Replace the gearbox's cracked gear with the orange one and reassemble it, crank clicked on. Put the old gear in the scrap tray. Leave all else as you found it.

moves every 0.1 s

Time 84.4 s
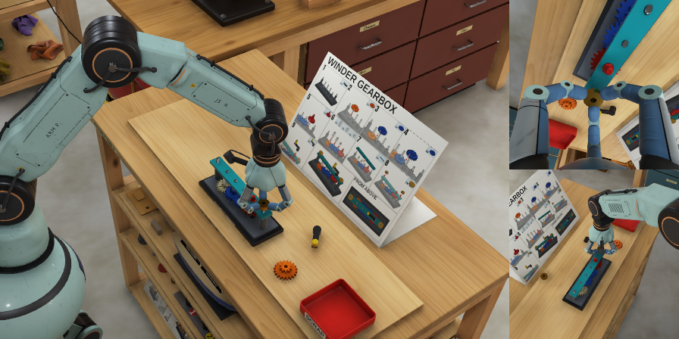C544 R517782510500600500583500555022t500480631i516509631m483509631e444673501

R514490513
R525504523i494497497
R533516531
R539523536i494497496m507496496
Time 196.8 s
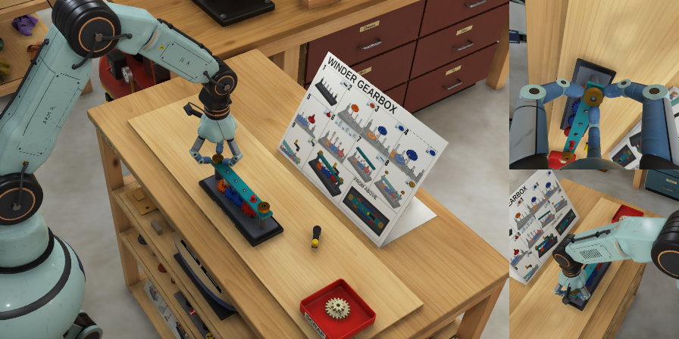C544 R489786552500600500587500550034t500475633i521512633m478513632e431669517

R500500500501441500500
R500500500500442500500
R500500499500441500500
R500500499500440500500
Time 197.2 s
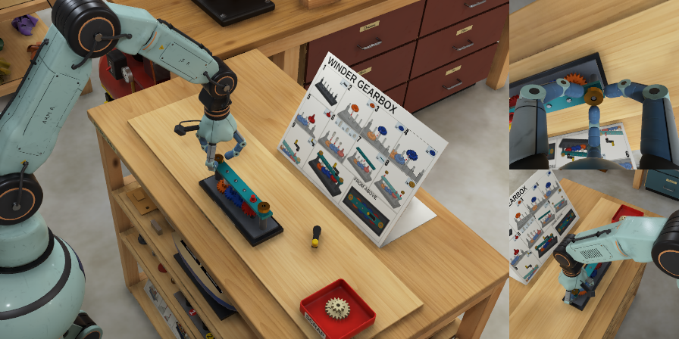C544 R489786551500600500515500599034t500475633i521512633m478513632e431668516

R500499499500441500500
R500499500500441500500t500506500i496498500m504498500
R500500500500442500500
R500501500500445500500i496498500m504497500
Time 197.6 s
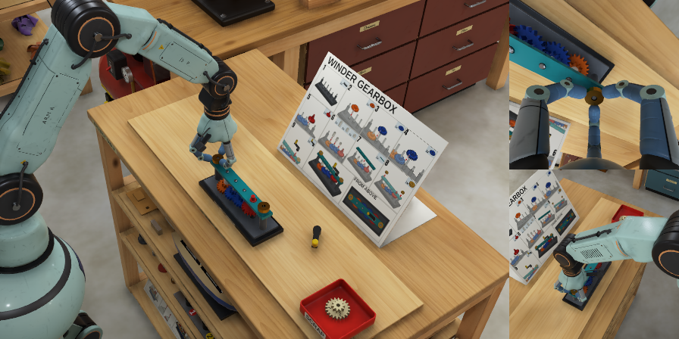C544 R489786551500600500433500574026t500480633i518510633m482511632e431668516

R500500499500463500500t500500499i499499499m501499499
Rt500502498i495497497m504497497
R500500500500519500500t500505496i492495494m508496494
R500500501500546500500t500503498i495497497m505498497
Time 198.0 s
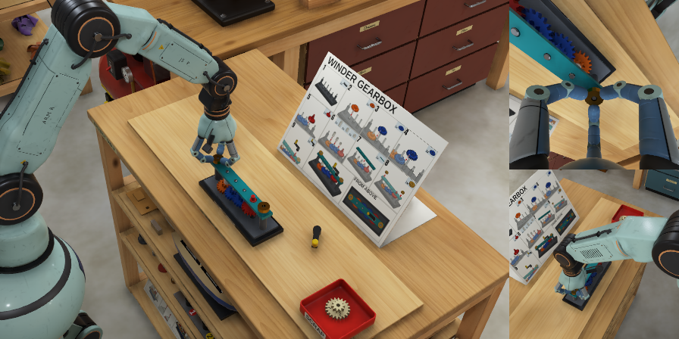C544 R489786551500600500433500574022t500481631i516508631m483510631e431668516

R500500501500557500500t500501499i496499498m503498498
R500500501500559500500t500502499i495499497m504497498
R500501501500559500500t500503499i494498497m505496498
R500501501500559500500t500504499i492498496m506496497
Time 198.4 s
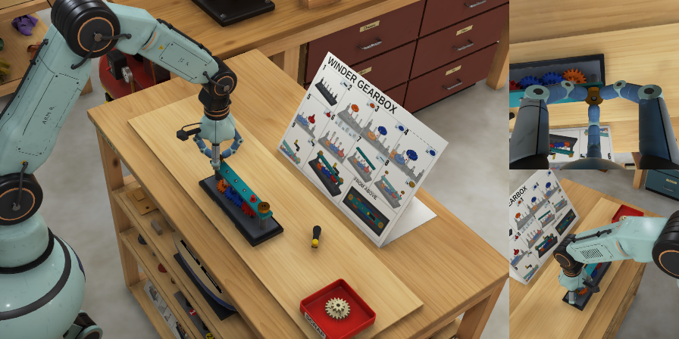C544 R489786551501600500516500599022t500481631i517508631m483509631e431668516

R500501501500560500500t500505498i491498495m507496496
R500501501499559500500t500506497i490497494m508495495
R500501501500558500500
R501501501500558500500
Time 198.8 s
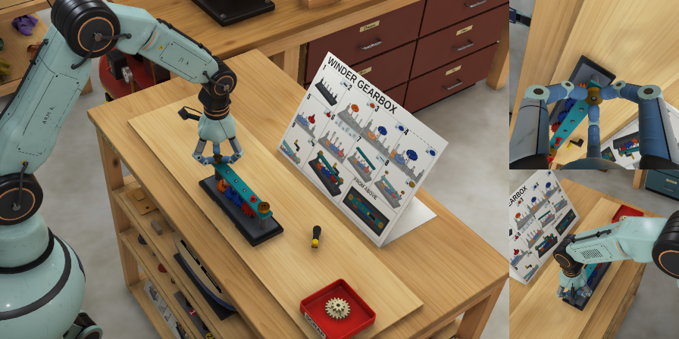C544 R489786552501600500587499549022t500481631i516508631m483509631e431668516

R501501501500559500500
R501501501500560500500
R501501501500559500500
R501501500500558500500
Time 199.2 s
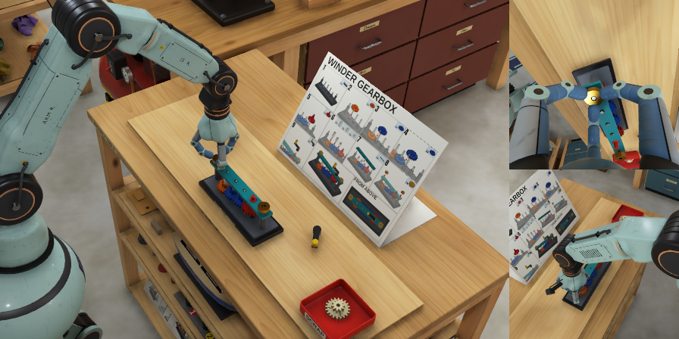C544 R489786552500600500592500462022t500481631i516508631m483509631e431669517

R501501500500558500500
R501501500500559500500
R501501500500559500500
R501501500499560500500
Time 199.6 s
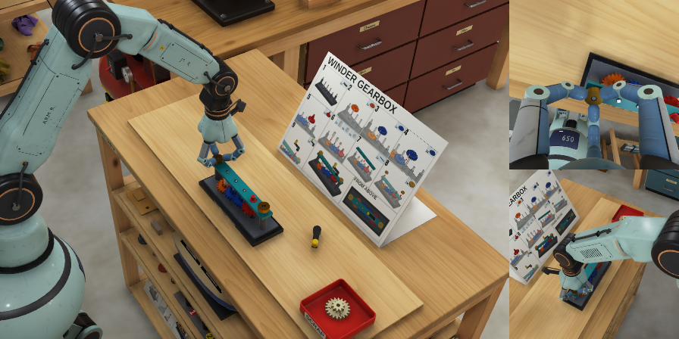C544 R490786552500600500528500404022t500481631i516508631m483509631e431669516

R501501500499559500500
R501501500500559500500
R501501499500559499500
R500501499499554500500
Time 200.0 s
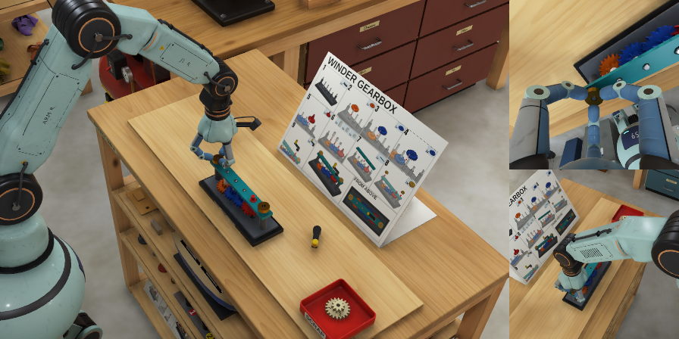C544 R490786551500600500443500418022t500481631i516508631m483509631e431669516

R500501500499534500500
R500501500500512500500
hold
hold
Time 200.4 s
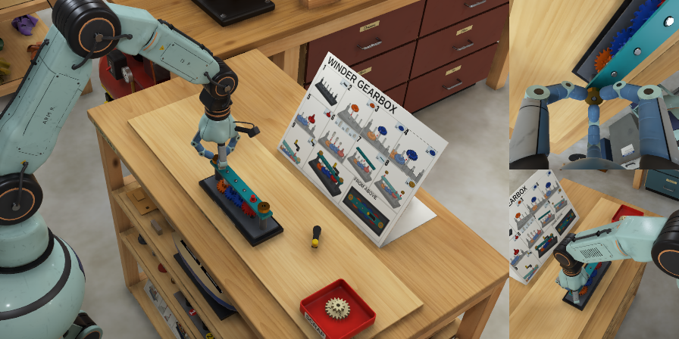C544 R490786551500600500428500431022t500481631i516509631m483510631e431669516

R500501500500503500500t500503499i495499498m505497498
R500501500500502500500t500500499i499500500m501500500
R501501500500482500500t500498500i502501500m498501500
R501501500500461500500t500495500i504502500m496502500
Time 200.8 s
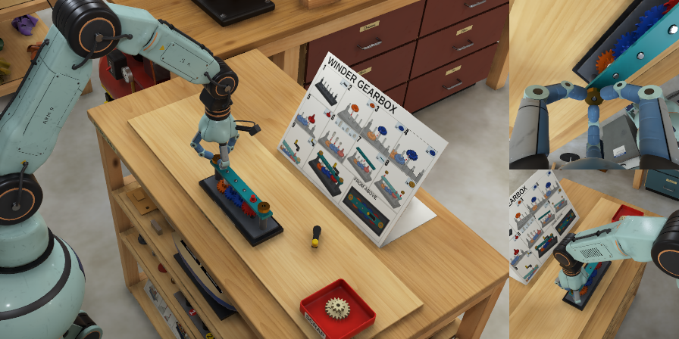C544 R490786551500600500433500425023t500480631i516509631m482510632e431669516

R500501500500451500500
R500501500500450500500
R500500501500450500500i502501500m500501500
R500500501501450500500t500499501i502502501
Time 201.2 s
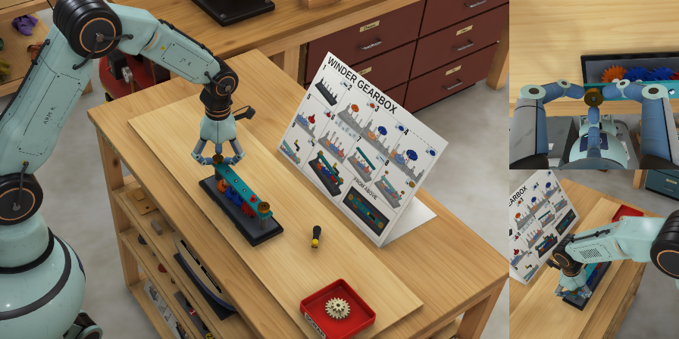C544 R490786552500600500512500401031t500476631i520511632m479512632e432669517

R500500500501451500500m500501501
R500500500500451500500
R499500501500450500500t500500501m499500501
R499500501501450500500t500505500i496498500m504497500
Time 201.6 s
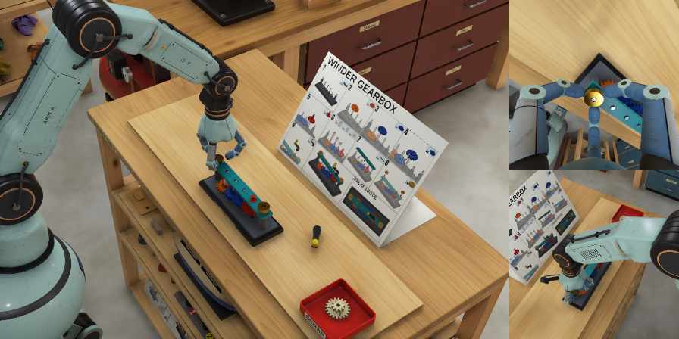C544 R490786552500600500577500436033t500476632i521512632m479512633e431669517

R500500500501450500500t500505500
R500500499500454500500t500504500i496498500m504498500
R500500500500469500500t500499500i499500499m501500499
R500500501500488500500t500501498i496498497m504498497
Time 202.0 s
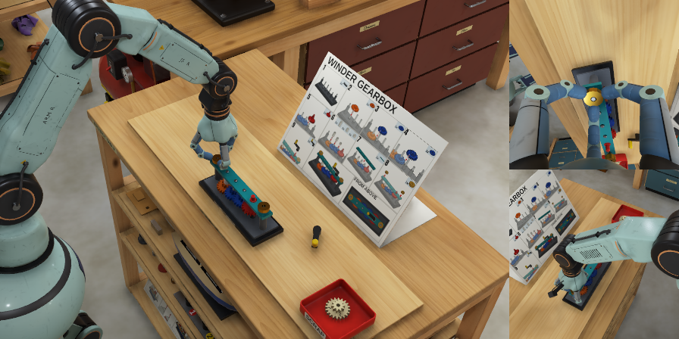C544 R489786552501600500599499487026t500479632i517510632m481510633e431669517

R500500500500510500500t500505496i493496495m508496494
R500500500500528500500t500503499i497498498m505497497
R500500500500536500500i497499499m505497498
R500500500499537500500t500503500i496498499m505496498
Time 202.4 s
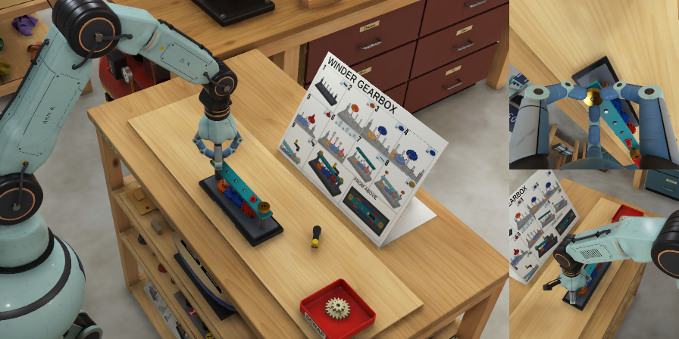C544 R490786552501600500585500448022t500481631i516509631m483510632e431669517

R500500500499537500500t500504499i494498498m506495497
R500500500500536500500m506495496
R500500500500537500500t500504497i493498496m507494495
R500501500500537500500t500503498i494499497m506494496
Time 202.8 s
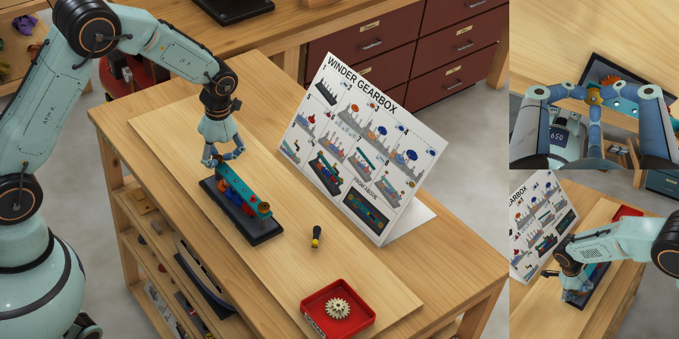C544 R490786552500600500545500410022t500481631i516508631m484511632e431669517

R500501500500537500500
R500500500500534500500i492500496m506492495
R500501500500521500500t500504498m506490494
R500501501t500506497i491499496m506489494
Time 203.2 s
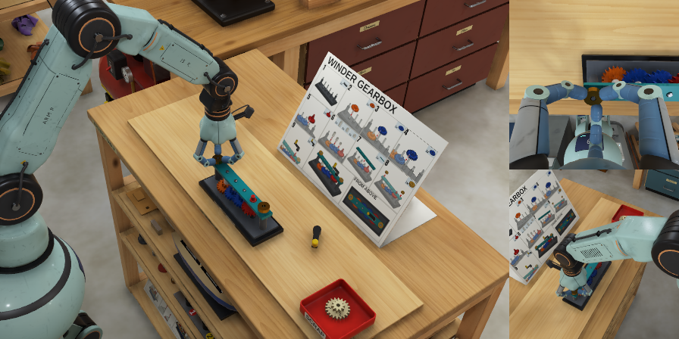C544 R490786551500600500507500400022t500480631i515508630m485513632e431669516

Ri491498496m506488493
hold
Rt500505498i493499497m506493495
R500500501t500502499i498500499m502497498
Rt500499500i501500500m499501500
R500499501t500496500i503501500m497501500
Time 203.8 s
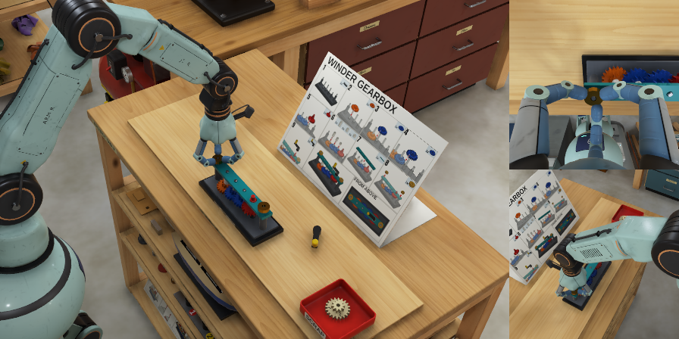C544 R490786551500600500507500400023t500480631i516509630m485514632e431669516

R500497500t500494500i504502500m495502500
R500490500t500496500i504502500
R500483500t500498500i503502501m496500500
R500480500t500499501i503502502
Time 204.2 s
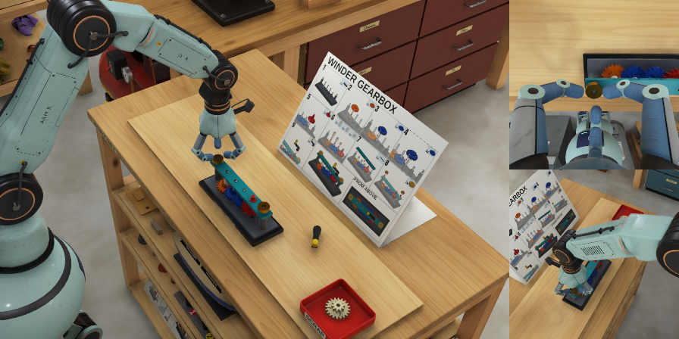C544 R490781551500600500507500400033t500475631i520511631m480515632e429667515

R500481500i502502502m498498500
R501488500
Rm499499500
R500500500i501501500
hold
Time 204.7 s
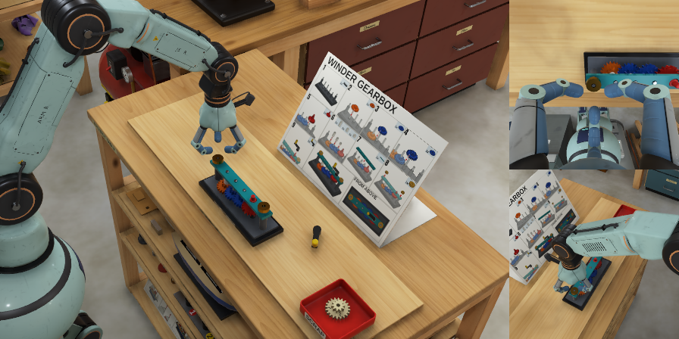C544 R490776551500600500507500400035t500474632i522513632m478513632e427665514

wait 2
Rt500498502i502501502m498501502
Rt500486510i512507510m488507510
Rt500466516i530517516m470517516
Rt500453511i539523512m460522512
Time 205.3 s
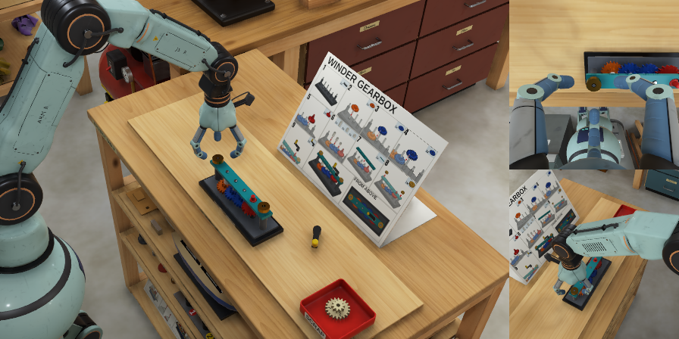C544 R490776551500600500507500400083t500450647i543525647m458525647e427665514

Rt500460503i534520504m465520504
Rt500477498i521512498m479512498
hold
hold
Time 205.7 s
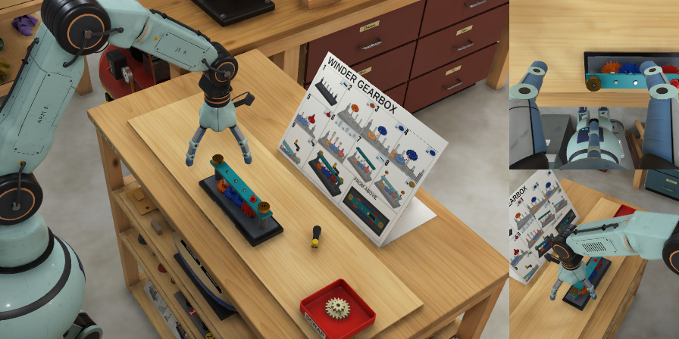C544 R490776551500600500507500400142t500418647i570541647m430540647e427665514

hold
R503500495500484500500t500513500i490494500m510494500
R507500490500467500500
R510499486500458500500t500511499i491495499m509495499
